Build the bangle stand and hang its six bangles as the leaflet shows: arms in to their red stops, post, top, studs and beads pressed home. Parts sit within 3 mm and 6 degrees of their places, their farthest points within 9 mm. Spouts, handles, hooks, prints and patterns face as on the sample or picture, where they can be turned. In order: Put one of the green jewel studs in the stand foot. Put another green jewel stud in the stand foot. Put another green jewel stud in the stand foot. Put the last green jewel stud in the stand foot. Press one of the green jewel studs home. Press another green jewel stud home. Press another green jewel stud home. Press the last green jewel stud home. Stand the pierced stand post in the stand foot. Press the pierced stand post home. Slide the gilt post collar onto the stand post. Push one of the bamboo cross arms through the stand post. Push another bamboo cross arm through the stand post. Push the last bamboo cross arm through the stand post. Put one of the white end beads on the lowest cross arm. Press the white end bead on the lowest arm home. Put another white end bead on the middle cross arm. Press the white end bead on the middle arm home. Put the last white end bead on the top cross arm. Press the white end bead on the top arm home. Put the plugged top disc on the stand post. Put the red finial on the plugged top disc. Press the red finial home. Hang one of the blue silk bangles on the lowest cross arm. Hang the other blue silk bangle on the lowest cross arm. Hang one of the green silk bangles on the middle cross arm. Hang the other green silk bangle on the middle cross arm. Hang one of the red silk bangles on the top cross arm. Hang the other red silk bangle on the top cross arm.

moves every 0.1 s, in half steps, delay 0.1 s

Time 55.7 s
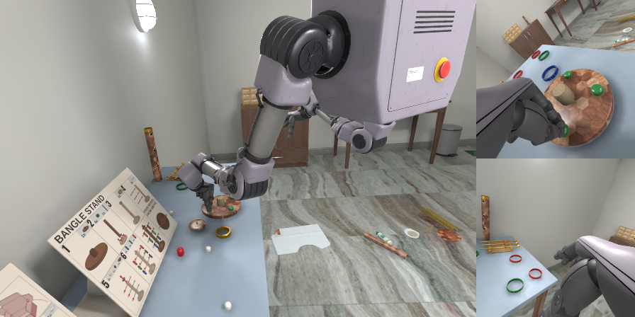C521 R546595568452588500452474584096t515488623i526605624m505606625r484606622l460602603e609580474 L457648490498600502473502404000t513461625i520454624m505454624r488459559l473461555e501581407

Lr500501504l500501503
Lt502495499i500497501m500497501r500501504l500501503
Lt503492498i500499500m500500501
L509530481t503491497m500501500
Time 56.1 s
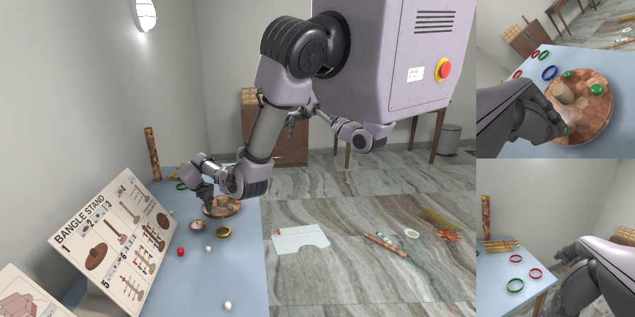C521 R546595568452588500452474584096t515488623i526605624m505606625r484606622l460602603e609580474 L457648489499600502473502404000t513461625i520453624m505452624r489460564l473462558e501581407

L506516489l500500499
L501500497r500500499
L500490500t503489497i500502499
L499484503t503488496m500503499r500499498l500499498
L497488503r500499498
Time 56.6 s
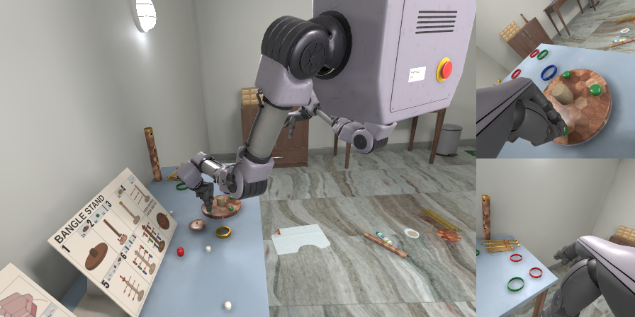C521 R546595567452588500452474584096t515488623i526605624m505606625r484606622l460602603e609580474 L457646489500600500473500404000t513460625i520453625m505451624r489460563l473462557e500580408

L499496503t503490497i500501499m500502499r500499498
hold
Lt503489497m500502499
hold
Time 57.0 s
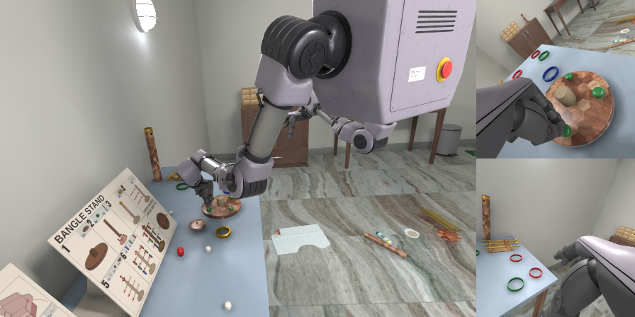C521 R546595567452588500452474584096t515488623i526605624m505606625r484606622l460602603e609580474 L457645490500600500473500404000t513461625i520452625m505451625r488459560l473462555e500580408

Lt503490497
Lt502494498i500499500m500501500r500500499l500500499
Lt502497499i500497501m500499501r500501500l500501500
Lt501498499i500496501r500501502l500500502
Lr500501503l500500503
Lt501497499r500500503l500500503
Lt501496499i500498500r500500502
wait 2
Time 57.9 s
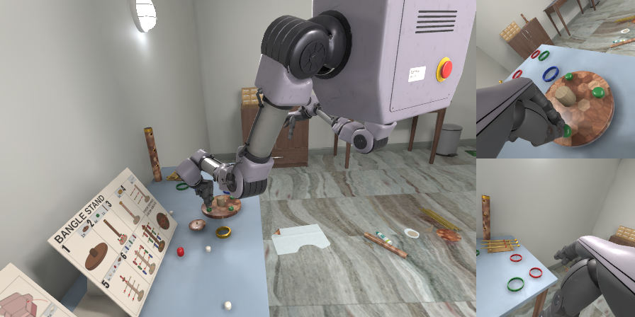C521 R546595567452588500452474584096t515488623i526605624m505606625r484606622l460602603e609580474 L457645490500600500473500404000t513461625i520452625m505451625r489460564l473462558e500580408

hold
hold
Li500497501
hold
Lt501497499
Lt501496499i500498500
Lm500501499
Li500499500l500500499
Lt501497499i500498500
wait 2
Lt501496499
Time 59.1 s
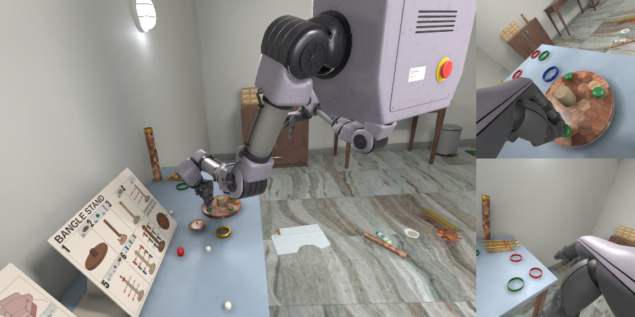C521 R546595567452588500452474584096t515488623i526605624m505606625r484606622l460602603e609580474 L457645490500600500473500404000t513461625i520452625m505451625r489460563l473462557e500580408

Li500498500
Lr500500499
hold
Li500497500
Rr501484501l501495502 Li500497500
Rr504456492l506472506 Li500497500
Rr505438465l512443490 Li500497500
Rr503452448l511442461 Li500497500
Rr501478457l506467454 Li500497500
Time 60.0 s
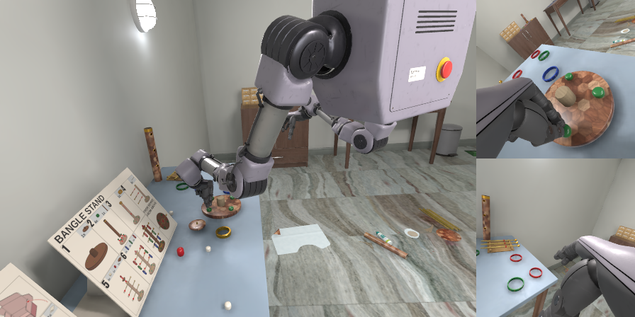C521 R546595567452588500452474584096t515488623i526605624m505606625r489550602l470557603e609580474 L457645490500600500473500404000t513461625i520452625m505451625r489460563l473462557e500580408

Rl501493469 Li500497500
Rr500499493l499502488 Li500497500
Rr500501496l500500495 Li500497500
Rr500501497 L499496498
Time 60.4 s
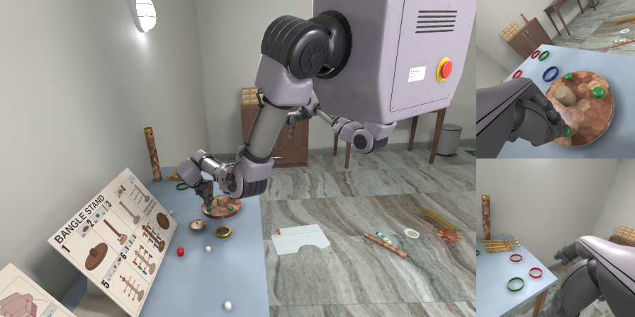C521 R546595567452588500452474584096t515488623i526605624m505606625r489539569l473538562e609580474 L457645490500600500473500404000t513461625i520452625m505451625r489460563l473462557e500580408

L500484496
L499464492i500497500
L499438487i500497500
L499418483t501497498i500497500
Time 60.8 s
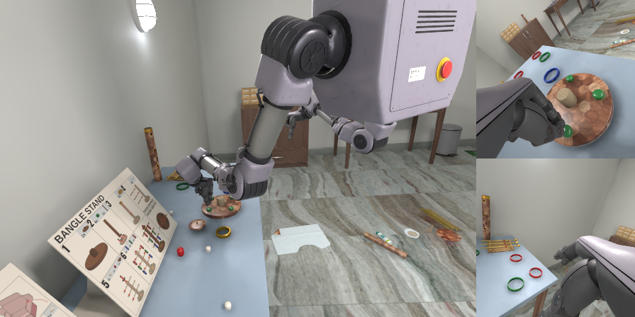C521 R546595567452588500452474584096t515488623i526605624m505606625r489540566l473538560e609580474 L457639488500600500473500404000t513461625i520452625m505451625r489460563l473462557e500581405

L500408480i500497500
L500400480t501496498i500497500
L499402481t501495499i500497500m500501500r500500499l500500499
L498400479t501495499i500497500r500499498l500500498
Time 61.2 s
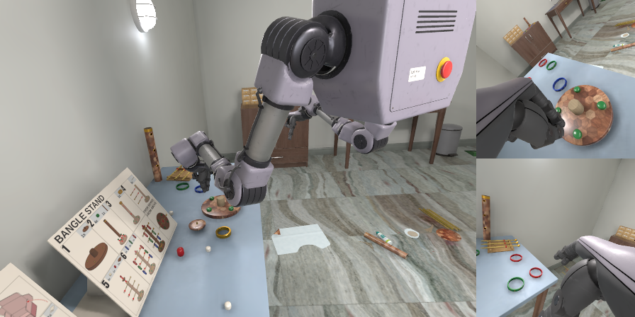C521 R546595567452588500452474584096t515488623i526605624m505606625r489540566l473538560e609580474 L457619484499600500473500404000t513461624i520452625m505451624r489460563l473462557e497581399

L500398478i500497500
L500402480i500497500
L499402481i500497500r500500499
L499402481i500497500l500499499
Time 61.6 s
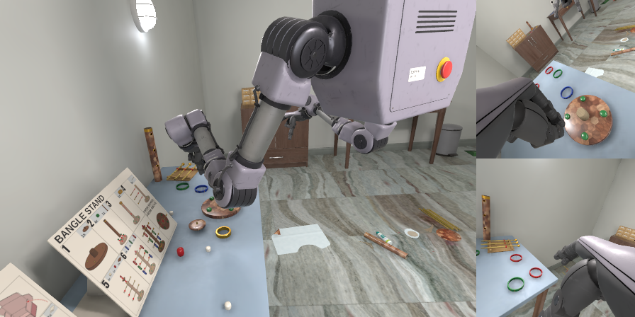C521 R546595567452588500452474584096t515488623i526605624m505606625r489540566l473538560e609580474 L457598480499600500473500404000t513461624i520452625m505451625r488459561l473462555e489579395

L499400481i500497500
L499402481i500497500
L499400481i500497500
L499404481i500497500
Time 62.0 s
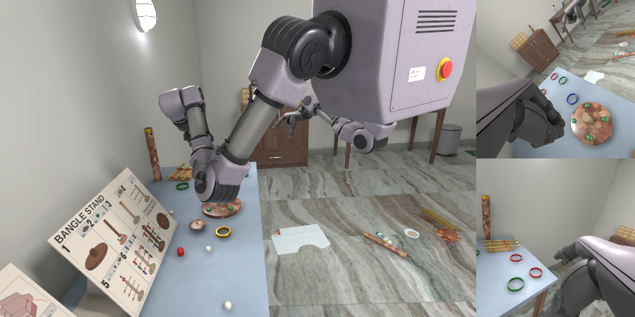C521 R546595567452588500452474584096t515488623i526605624m505606625r489540566l473538560e609580474 L457576475499600500473500404000t513461624i520452625m505451625r488459561l473461555e477572393

L500408480i500497500
L499420483i500497500
L499442487i500497500
L500466494i500497500
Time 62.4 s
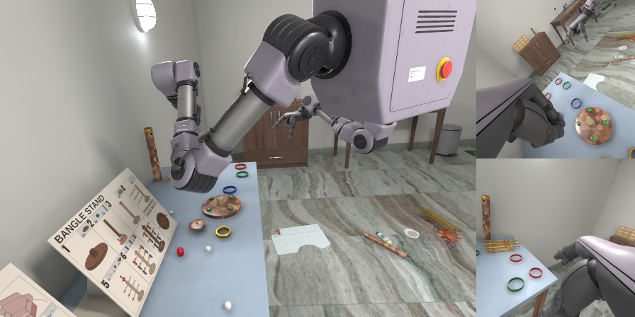C521 R546595567452588500452474584096t515488623i526605624m505606625r489540566l473538560e609580474 L457558471499600500473500404000t513461624i520452625m505451625r488459561l473461555e466563392

L501488497i500497500
Li500497500
Li500497500
Li500497500
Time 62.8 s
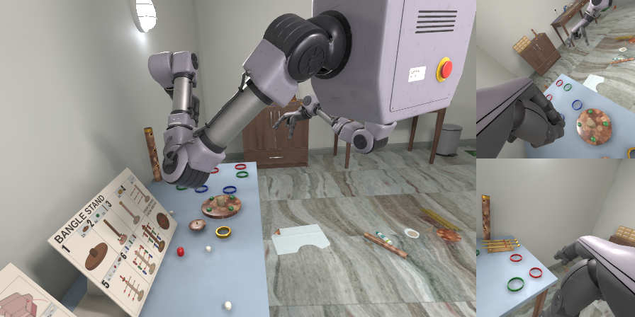C521 R546595567452588500452474584096t515488623i526605624m505606625r489540566l473538560e609580474 L457555471500600500473500404000t513461624i520452625m505451625r488459561l473461555e465562392

Li500497500 B501501501
Li500497500 B506500508
Li500497500 B514500519
Lt501496498i500497500 B523500531
Li500497500 B530501542
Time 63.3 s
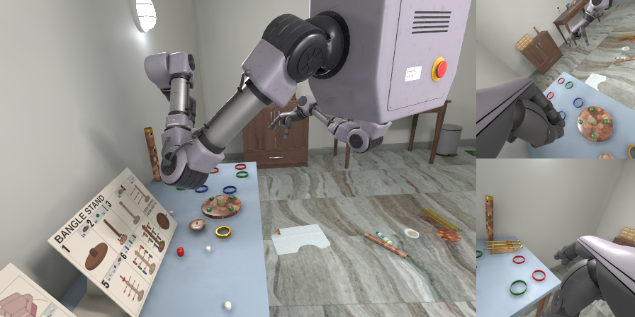C521 R536595570452588498448474581096t515488623i526605624m505606625r489540566l473538560e603580480 L451555469500600500478500403000t513461624i520452625m505451625r488459561l473461555e463562390

Li500496500 B537501552
Li500496500 B544501561
Li500496500 B548502567
Li500497500 B553503574
